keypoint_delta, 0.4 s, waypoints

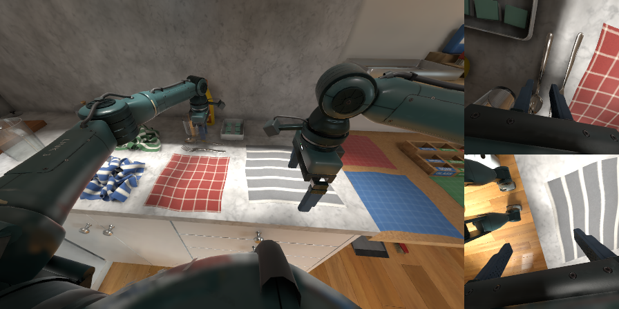R 153 288 222, -1 100 1, 9 -1 100, 110. L -124 392 571, 0 100 5, -8 5 -100, 30. Base. Head 12 42. Camera 1362, 0 67 74, 100 0 0

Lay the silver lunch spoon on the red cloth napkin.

R500500500 L503537504499499497498500497 B500500500 E501500
